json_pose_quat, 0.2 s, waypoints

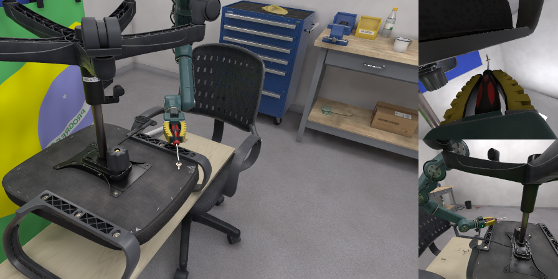R 52 -177 820, 59 -80 -10, 81 59 0, 17. Base. Camera 529 -955 1425, -34 76 -55, 89 45 7
{"arm": {"position": [0.052, -0.177, 0.820], "rotation": [0.597, 0.336, 0.662, -0.304], "gripper": 0.017}, "base": [0.000, 0.000, 0.000]}

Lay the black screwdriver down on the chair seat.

{"arm": {"position": [0.046, -0.170, 0.807], "rotation": [0.625, 0.324, 0.633, -0.321], "gripper": 0.003}}
